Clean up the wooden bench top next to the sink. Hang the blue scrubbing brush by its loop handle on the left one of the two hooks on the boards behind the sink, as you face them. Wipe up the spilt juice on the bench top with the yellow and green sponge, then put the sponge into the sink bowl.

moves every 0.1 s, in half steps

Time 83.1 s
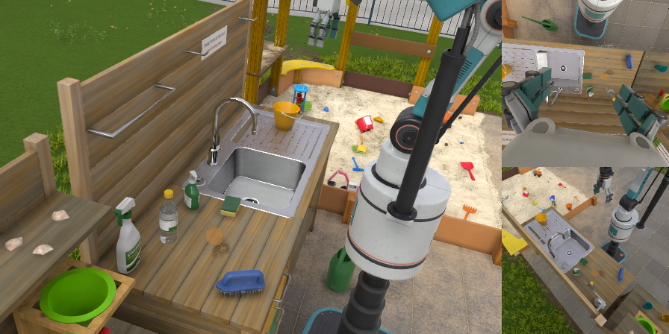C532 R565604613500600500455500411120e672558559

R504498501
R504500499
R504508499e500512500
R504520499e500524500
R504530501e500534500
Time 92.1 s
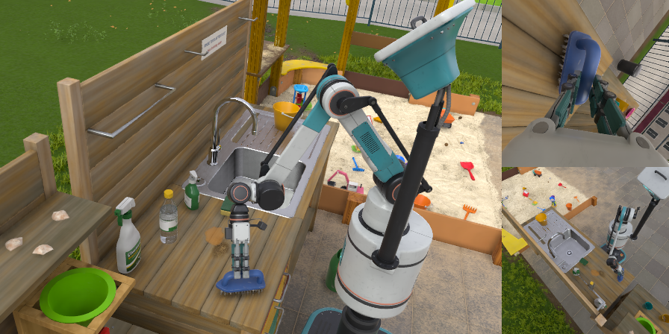C532 R514767515510582444515443419024e575629562

hold
hold
hold
R501482502
R503464505
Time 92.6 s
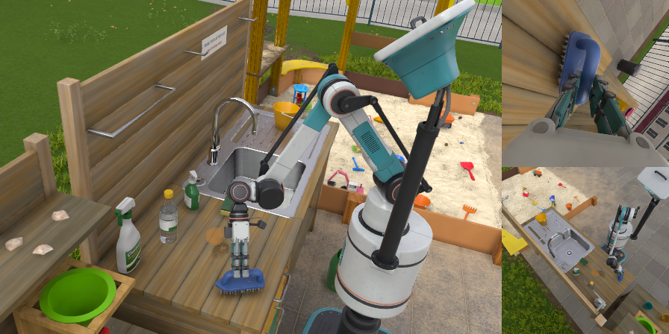C532 R514765515510582444515443419024e576628562

R504440509
R501422513498502500500
R502412525496508499500
R503414538497514497500
R503420554495520495500
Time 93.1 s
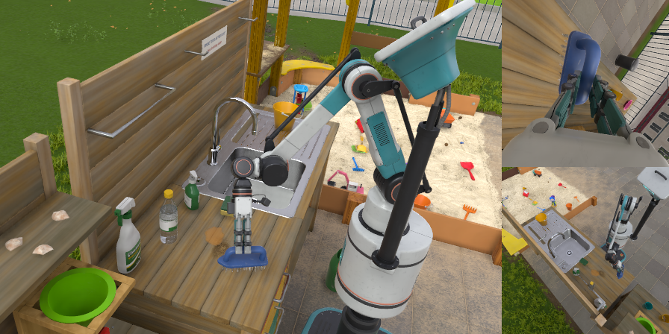C532 R514744522508581442508442419024e591617567

R503430569492528492500
R504442580490532491500
R506452582492534492500
R506456582492536490500
R506456582492536490500
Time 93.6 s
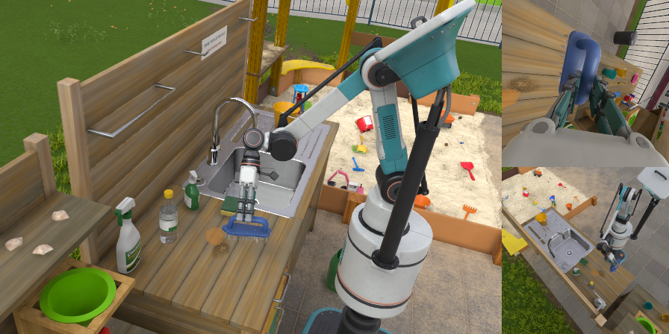C532 R514730544495576435477436427024e605610576

R505456584490534491500
R505456584490534491500
R503456583490534491500
R505458584490534491500
R505458584490534491500
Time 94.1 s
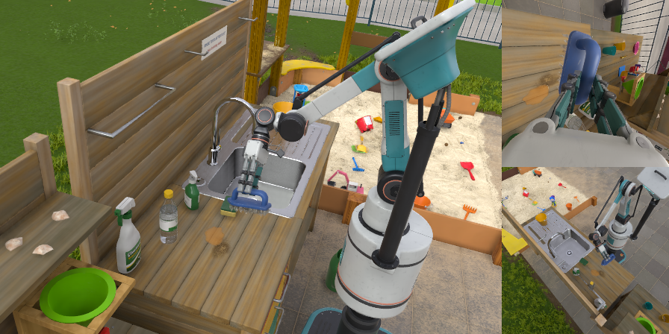C532 R515719567480571432450433445024e617607582

R505456584488534491500
R503454585488534491500
R505456586487534493500
R505456586487534493500
R505456586487534493500
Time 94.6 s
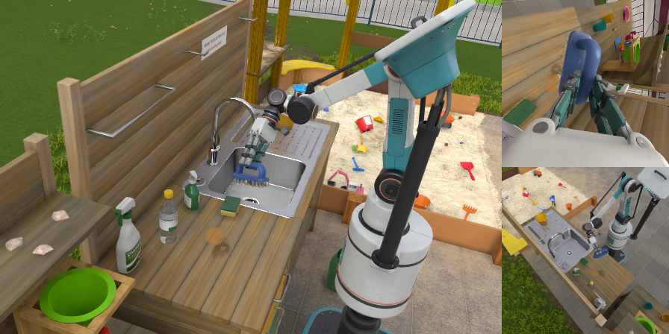C532 R516707591463565433431433473024e625605584

R504454590485534492500
R505452592485534494500
R505452594485534494500
R505452594483534494500
R504450596483532494500
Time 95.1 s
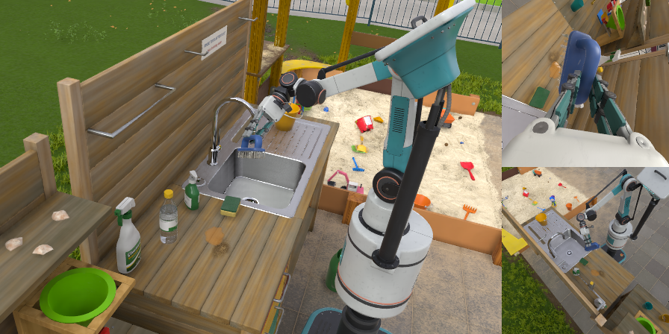C532 R517694617447558439423437507024e630604585

R504450596483532496500
R504450596483532496500
R504450596483530496500
R504450596480528497500
R504450596480528497500
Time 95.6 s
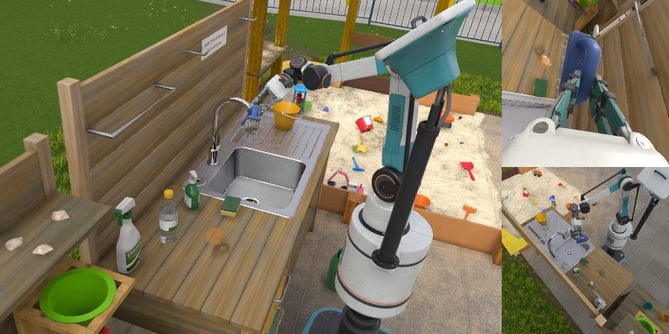C532 R518681644433551446427444539024e630605590

R504450596482526497500
R503450594482524499500
R500450595480524499500
R497450594480524499500
R483448591478522498500
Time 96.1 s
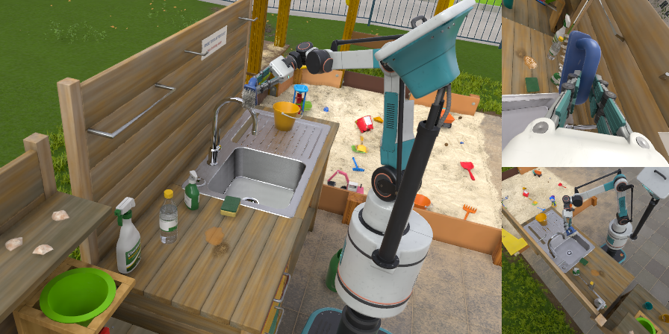C532 R517668671423543454437456564024e627607599

R465446582478518498500
R443448570478512498500
R428452556477508500500
R424458540479504501500
R430464525484502500500
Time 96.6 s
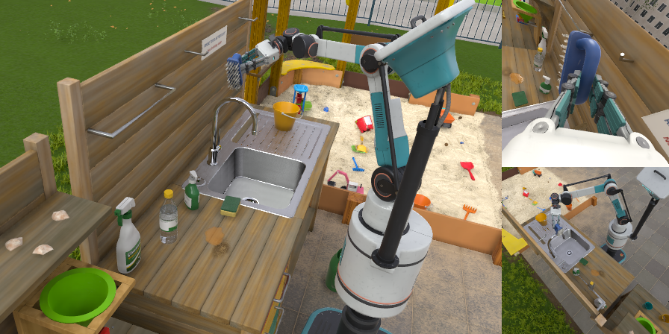C532 R500655688420535452442472576024e617615615

R445474513487500501500
R464482505491500502500
R484490500
R497496497
hold
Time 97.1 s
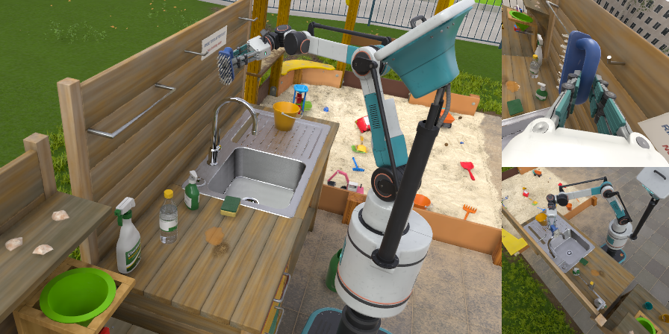C532 R493653690420532450442476578024e612619621

R501496496
hold
hold
R501498494
R500496492
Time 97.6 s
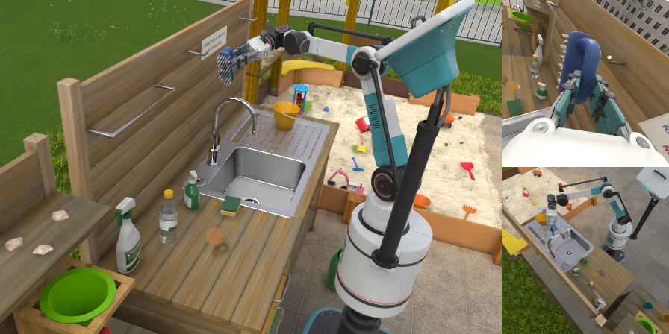C532 R493653689420532450442476578024e612619620

hold
hold
hold
R490496499
R476496504500500502500
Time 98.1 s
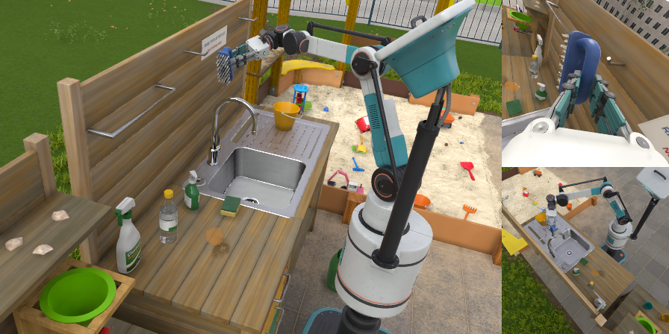C532 R491652689420532450442476578024e611620621

R461498507
R456496509499502504500
R458494512
R462494511
R463496509
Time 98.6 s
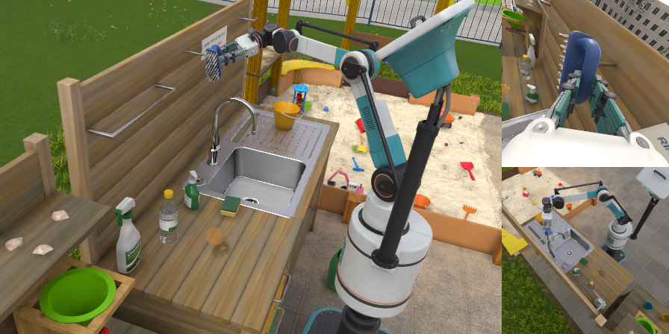C532 R479652693419531450442475578024e605626626

R463498509
R465496510
R465496510
R469502507
R476508506
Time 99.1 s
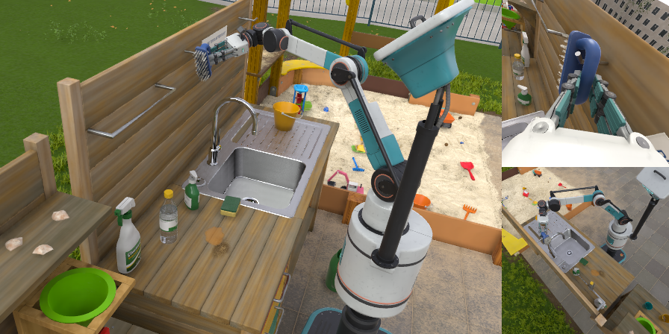C532 R470654696419531450443475578024e598633632

R483512504
R487516501
R492516500
R494512500
R496506499
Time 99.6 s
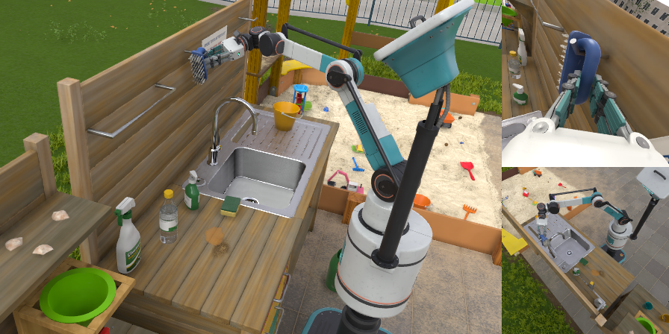C532 R466658697419531450443475578024e595637634

hold
hold
hold
R502498499500500500528
hold
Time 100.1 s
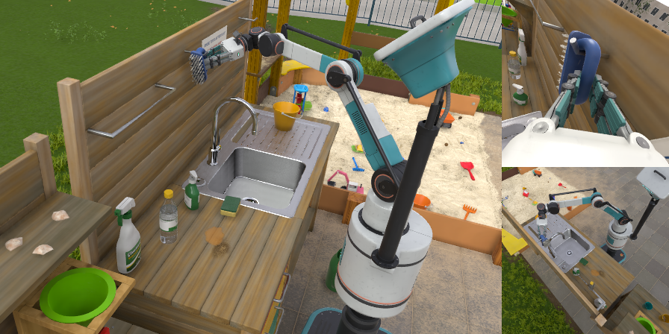C532 R466658697419530450443475578027e595637634

hold
hold
hold
hold
R506494500
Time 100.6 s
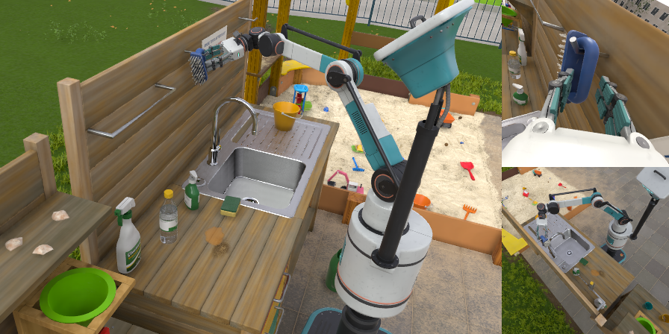C532 R466658697419531450443475578052e595637634

R515492506
R530486514
R543482519
R556482516
R566484509
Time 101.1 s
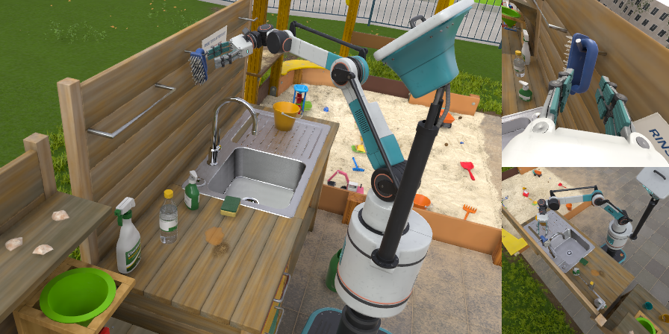C532 R477655702419530450443475578052e599635634

R571486497
R569490487
R558494484
R540494488
R523496491
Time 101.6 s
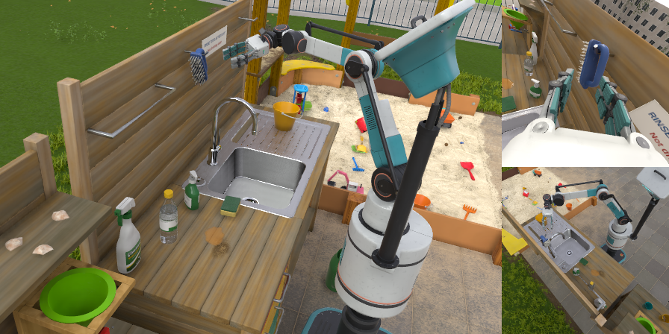C532 R492654700418530451443475579052e609626629

hold
hold
hold
hold
R512502493503500497500
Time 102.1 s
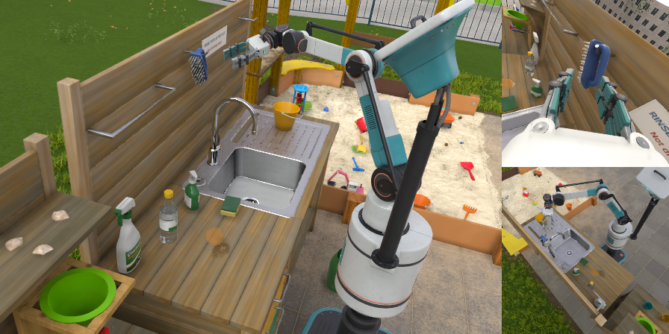C532 R493654700419531450443475578052e609625628

R525512490504502493504
R540524481505502489500
R549538471508502485508
R548552457511500480500
R542566447514496477504
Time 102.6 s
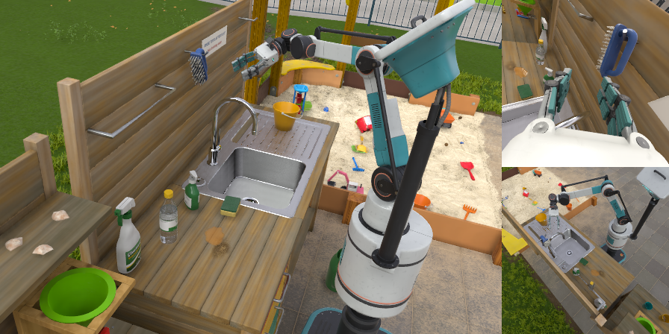C532 R504665692423545454441478577063e615618620

R526574440514492477500
R512576437514490477503
R503576433514488477500
R501576432516488477504
R499574432516488477500
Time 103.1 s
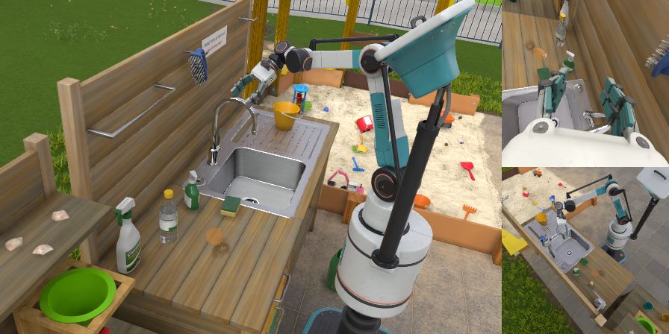C532 R506687675439566455429481568071e616614611

R499574432514488479503
R500574434514488479500
R500576436516486479503
R500576436515486481500
R500574436517486482500
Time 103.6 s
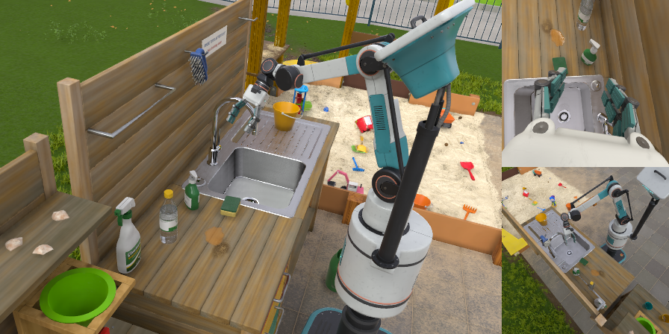C532 R505709657458581460419486557078e612613606

R500574436519484482503
R498574435519484484505
R498574435519484484500
R500574436519484484503
R500574436520484485500
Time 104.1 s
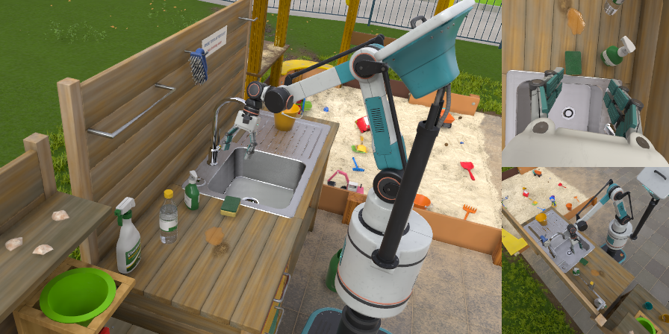C532 R505731639477593471409490541086e605614601

R500574436520482485500
R501576440520482485500
R499578446520484485503
R501582455520486487500
R501586465520488487500
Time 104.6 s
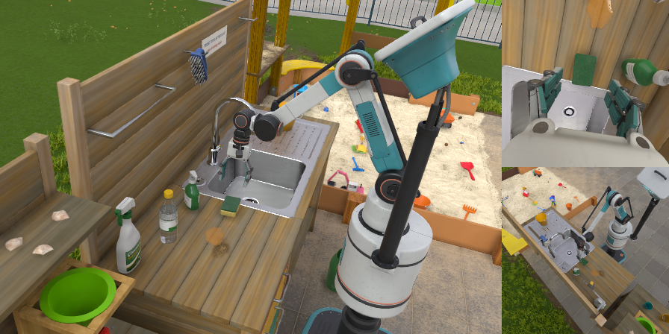C532 R504754625493599488403497526089e593619597

R501580480519490488500
R503568488517492492500
R503548495512494495500
R504530501507496498500
R504514501
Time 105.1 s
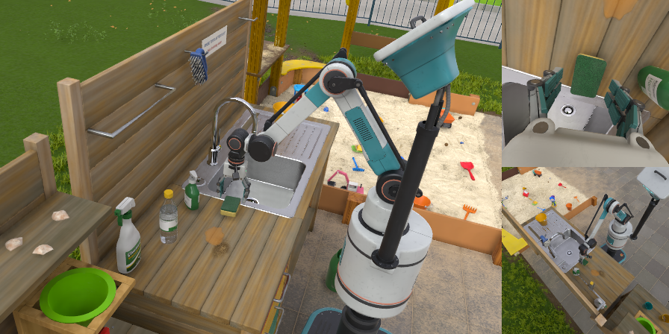C532 R504770623499600500402499520089e581627596

R502500500500500498500
R502496500
hold
hold
hold
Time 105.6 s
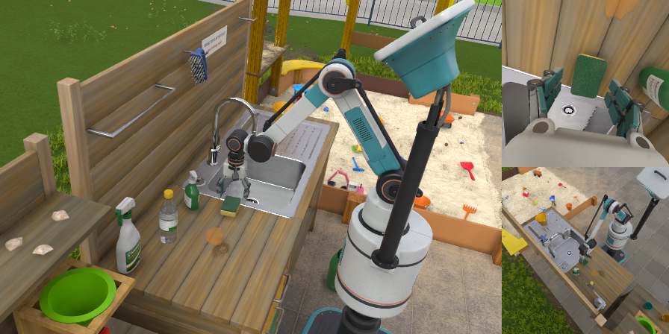C532 R504770622500600500402500520089e580627596

R501496502
R503496505
hold
hold
R502498500
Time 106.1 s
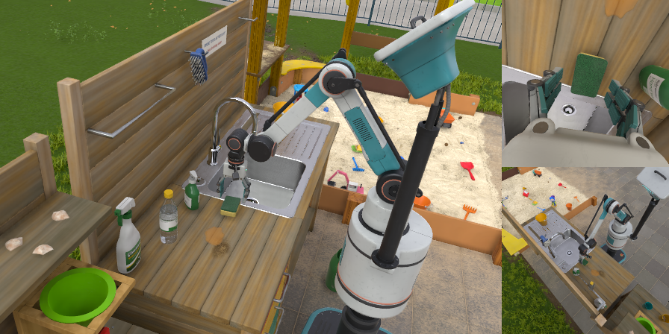C532 R504770623500600500402500520089e580627596

hold
R502502500
R500510500
R497520497
R495528497
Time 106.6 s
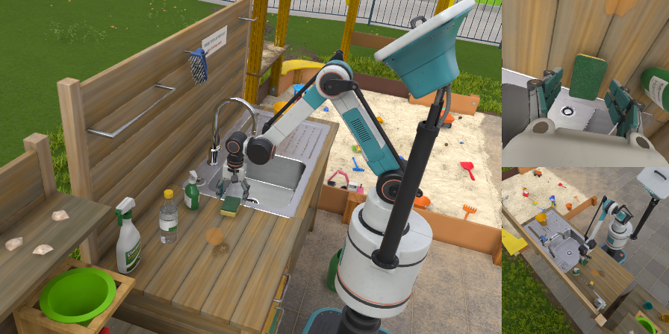C532 R504773623500600500402500520089e578629597

R497532497500500502495
R500528500
R504518501
hold
R502498500
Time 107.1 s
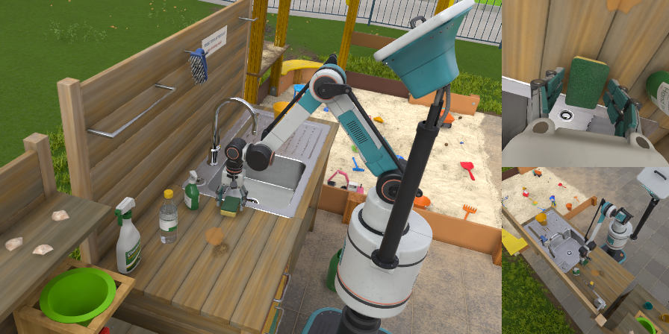C532 R503779622500600499402500520084e574633598

hold
hold
hold
hold
R502498500500500500460
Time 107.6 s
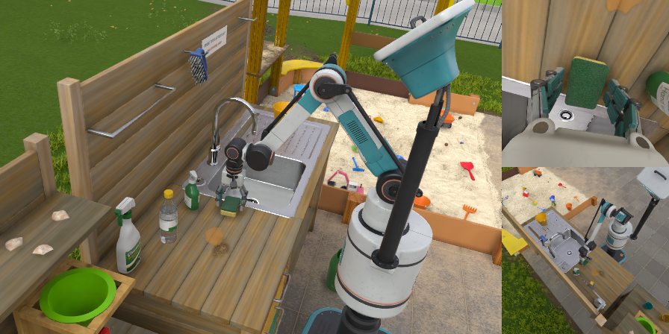C532 R503779622500600499402500520084e574633598

hold
hold
hold
hold
hold
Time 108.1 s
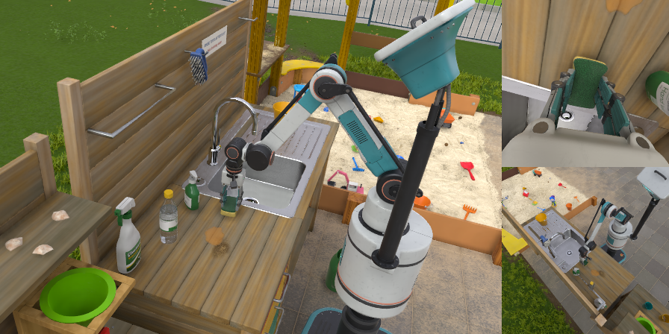C532 R503779622500600500402500520046e574633598

hold
hold
R502486500
R502470499500498500500
R501460494500488500500
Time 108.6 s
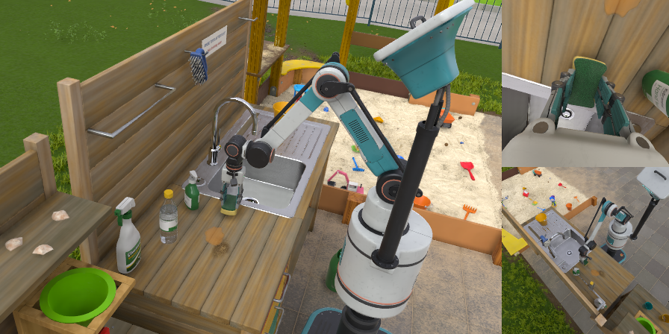C532 R503775622500600499402500518046e576631597

R498458491500478500500
R495472488502470500500
R496488484502466500500
R494496484500466500500
R494498484498464500500
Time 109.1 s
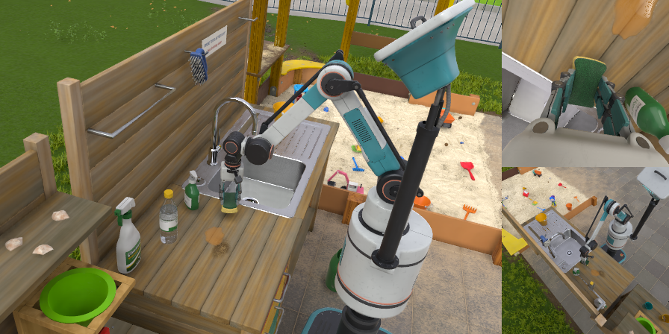C532 R501770618500600500401500488046e579628594

R496498484500464502500
R496496484500466502500
R496496484500466500500
R496498484500464500500
R496498484500464500500
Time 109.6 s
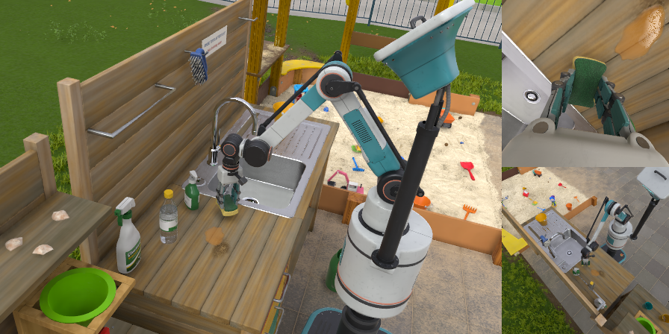C532 R499771613500600500411500455046e578628592

R496496484500466500500
R494496484500466500500
R496498484500464500500
R496498484500464500500
R496496484500464502500
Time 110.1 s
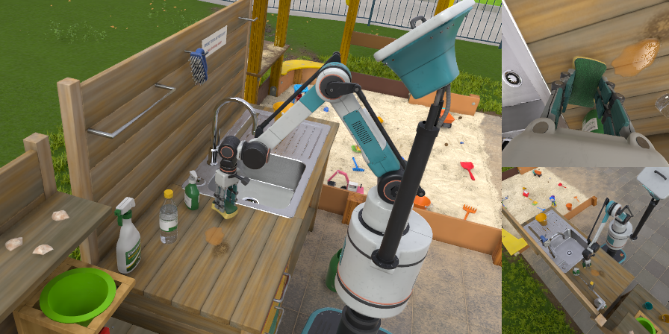C532 R497770609500600500431500428046e577629590

R496496484500464502500
R496496484500466500500
R494498484500466500500
R492500482500466500500
R489506470500468500500
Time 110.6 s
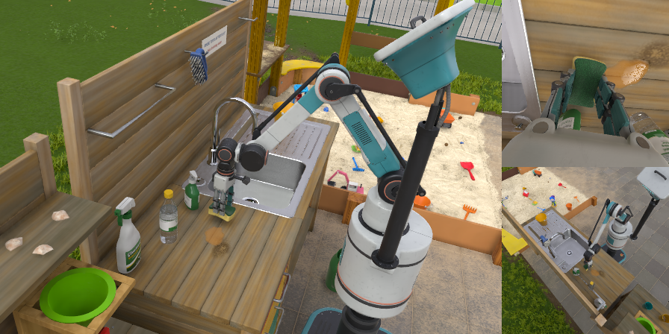C532 R495771604500600500458500409046e576629588

R485512461500474500500
R487514464500486500500
R490510473498494500500
R495504486
hold
